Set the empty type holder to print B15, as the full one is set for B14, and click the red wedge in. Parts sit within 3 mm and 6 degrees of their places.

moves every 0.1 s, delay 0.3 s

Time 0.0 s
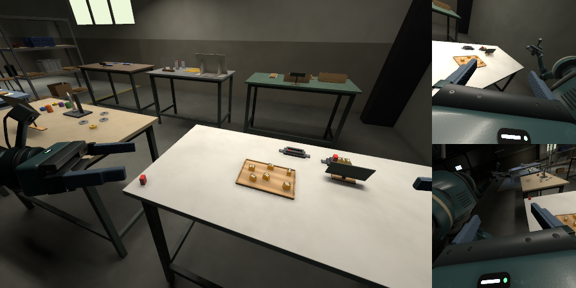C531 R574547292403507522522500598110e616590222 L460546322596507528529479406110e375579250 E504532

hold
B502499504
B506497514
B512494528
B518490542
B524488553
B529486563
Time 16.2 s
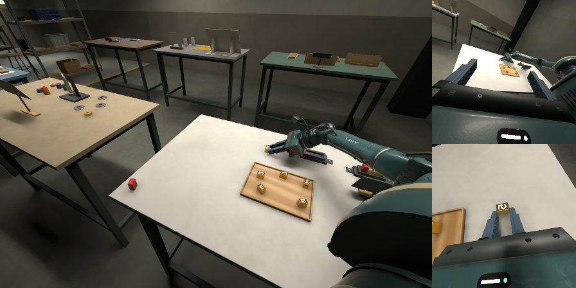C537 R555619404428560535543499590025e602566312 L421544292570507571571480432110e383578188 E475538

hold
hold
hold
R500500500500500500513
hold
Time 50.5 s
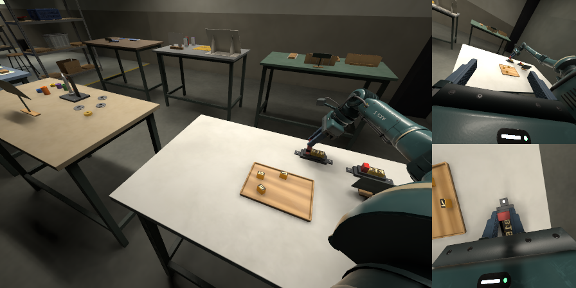C538 R591607398461590519544500590024e605558312 L421544292570507571571479432110e383578188 E475538

R501508499
R500509500
R500509500
R500507500
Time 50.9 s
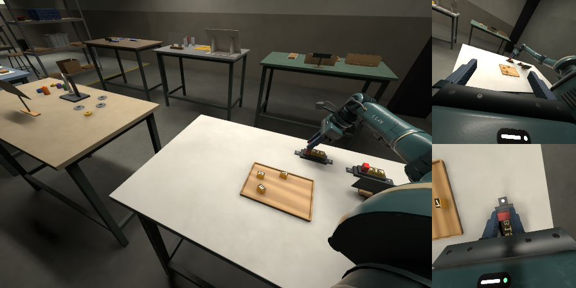C538 R592611398461590519544500590024e605559312 L421544292570507571571479432110e383578188 E475538

R500506501
hold
hold
hold
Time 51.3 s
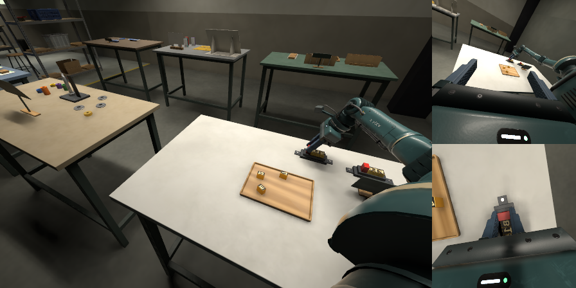C538 R592613398461590519544500590024e604560313 L421544292570507571571479432110e383578188 E475538

R500505500
R500508500
R500512500500500500500
R500515500
R500518500
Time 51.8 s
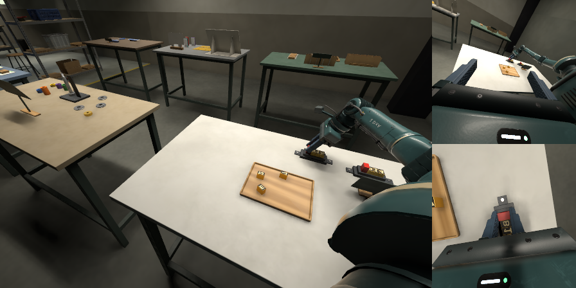C537 R592614398460590520545500590024e604560313 L421544292570507571571480432110e383578188 E475538

R500520501
hold
hold
hold
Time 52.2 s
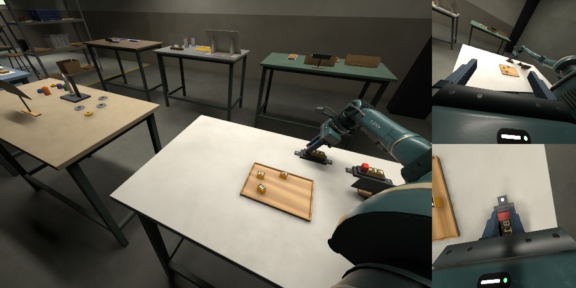C537 R592614399460589521545500589024e604561314 L422544292570507571571480432110e383578189 E475538

R500514500
R500508500
R500503499
R500499499
hold
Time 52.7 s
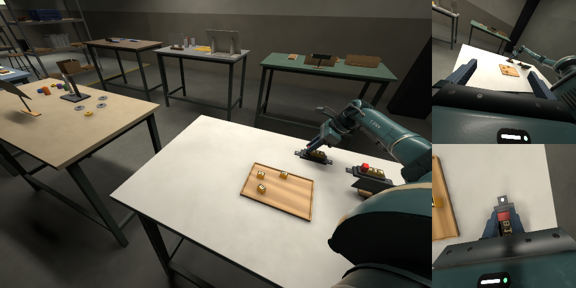C537 R592614398460589520545500590024e604561313 L421544292570507571571479432110e383578188 E475538

R500498499
hold
hold
R500500500500500500500
hold
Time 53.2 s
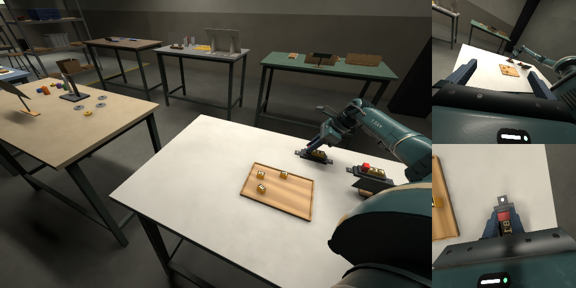C538 R592614397460589520545500589024e605560312 L421544292570507571571479432110e383578188 E475538

hold
hold
R500500499500500500516
hold
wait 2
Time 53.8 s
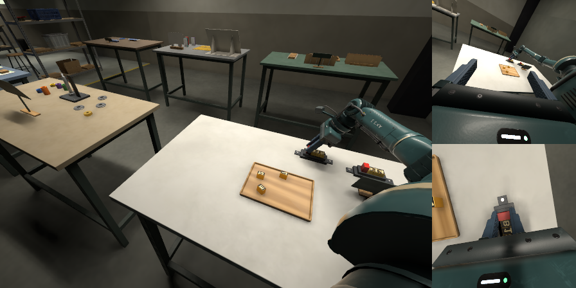C538 R592614398460589520545500589024e605560312 L421544292570507571571479432110e383578188 E475538

hold
hold
R500498500500500500540
R500493500500500500540
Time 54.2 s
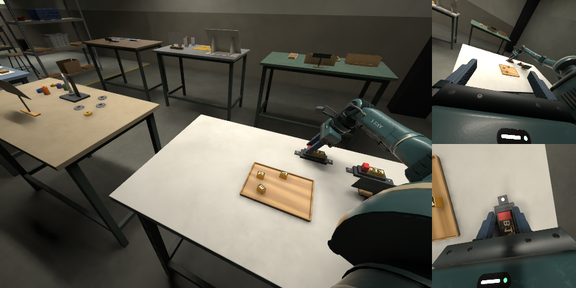C538 R592614397460589520545500589040e605560312 L421544292570507571571479432110e383578188 E475538

R500485500499500499540
R500475500499500499532
R501467498500500500500
R504460494
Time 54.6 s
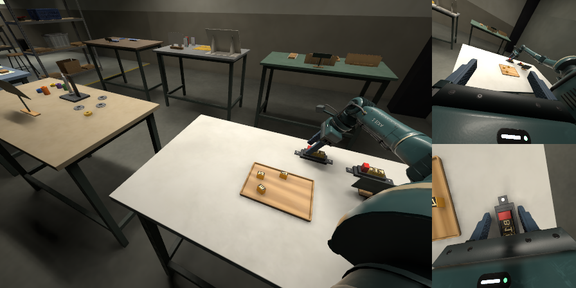C538 R592612397460589520545500589063e605560312 L421544292570507571571479432110e383578188 E475538

R505460491
R505465490
R505475491
R504484493
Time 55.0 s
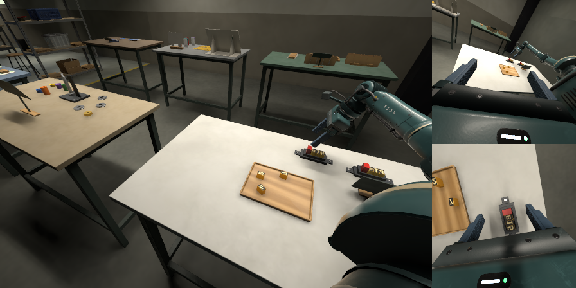C538 R593595395461590520545500589090e609552310 L421544292570507571571479432110e383578188 E475538

R502492496
R501497498
hold
hold
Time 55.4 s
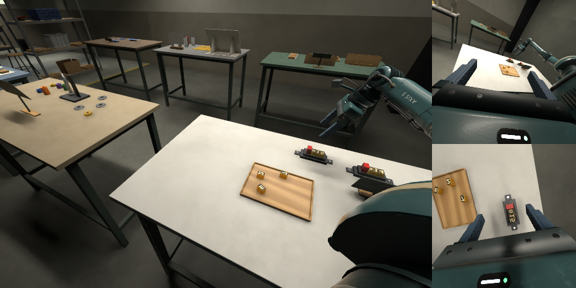C537 R595588392461590520545500590090e611549307 L421544292570507571571479432110e383578188 E475538

hold
hold
hold
hold
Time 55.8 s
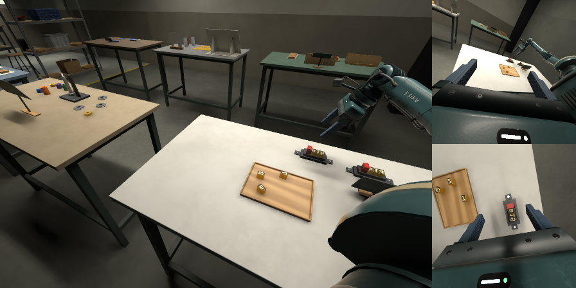C538 R595587392460590520544500590090e612548307 L421544292570507571571479432110e383578188 E475538

hold
hold
hold
hold
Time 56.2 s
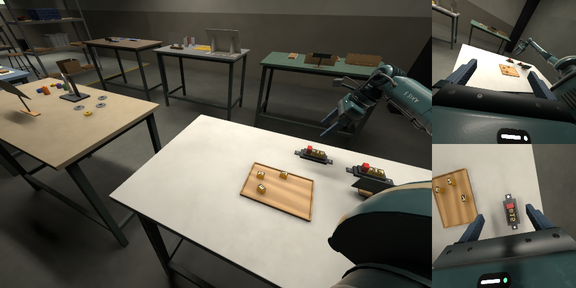C538 R595587392460590520544500590090e612548307 L421544292570507571571479432110e383578188 E475538

hold
hold
hold
hold
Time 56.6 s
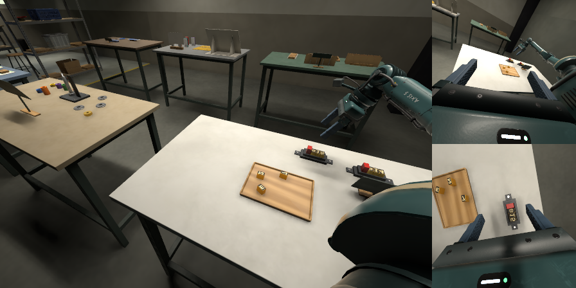C538 R595587392460590520544500590090e612548307 L421544292570507571571479432110e383578188 E475538

done
